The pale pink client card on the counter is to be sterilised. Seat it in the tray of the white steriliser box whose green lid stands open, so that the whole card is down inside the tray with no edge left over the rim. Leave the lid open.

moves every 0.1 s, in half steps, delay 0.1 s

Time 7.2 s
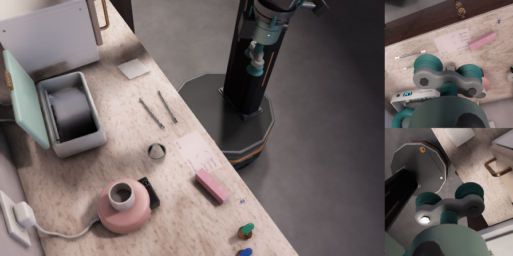C554 R467602449505600495403503476040e466532524 L534609369491600497495496400040e528523437

hold
L496502498497508500500
R501500502498500501500 L489504493494520502500
R500500503494500502500 L482510486481532505500
R498498504491500505500 L477514480466544509500
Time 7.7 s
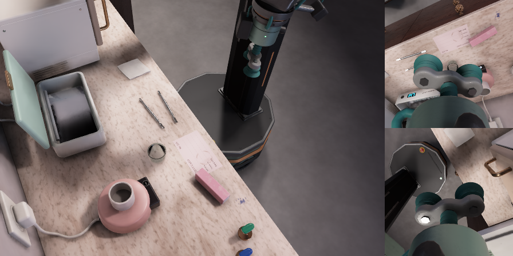C554 R467602449504600494403503476040e465532524 L532610368489599494485493401040e528524437

R497500505488500507500 L473516478456548512500
R498500507485502507500 L474516480450544511500
R501498507483502508500 L477518480446540509500
R498498507482500509500 L477520480445538508500e472518504
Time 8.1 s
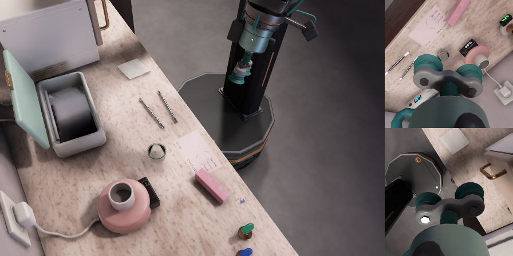C554 R466603450499599485403496477040e462531529 L526614363475591467456459420040e523526440

R498498507479500509500 L474526480443540499500
R498500507477502510500 L471534477443546489500
R496500508477502510500 L469542476458554472500
R496500508479500512500 L469550481481558454500
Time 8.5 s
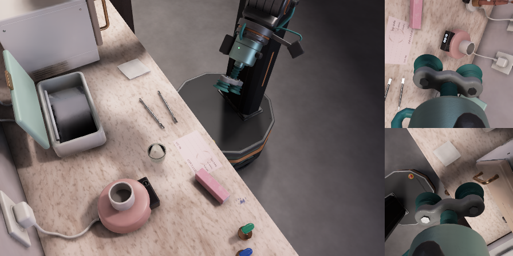C554 R466602452492595469404484479040e457531537 L520621358463574444433437461040e516532438

R498500507477500513500 L473554486499558444500
R499500508476500511500 L478556492509558444500e466546476
R497500510477502510500 L482556496516558449500e469548471
R496500508477502510500 L486556498518558455500
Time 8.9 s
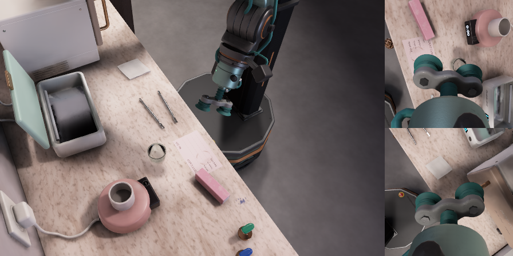C554 R465602454482586451406471484040e454530546 L514634356475589462404474503040e507544431

R498500507477500510500 L490560500520560458500
R501500507480500511500 L494564502523562461500
R498500507482502509500 L494570502524564466500
R497500505483502508500 L494576502523568471500
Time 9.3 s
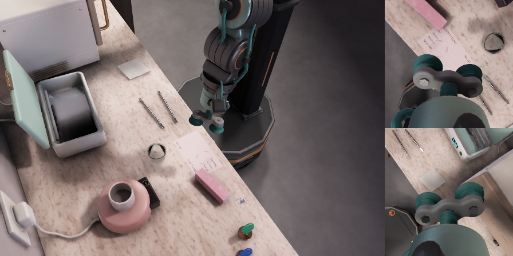C554 R465602455476576440408463489040e452531549 L513646356489598483409496541040e504552424

R498500504485500507500 L495576504518568478500e483574460
R498500504488500507500 L498574504513564484460
R499500506491500505500 L500560503508550491500
R501500504494500502500 L500538500503534498500
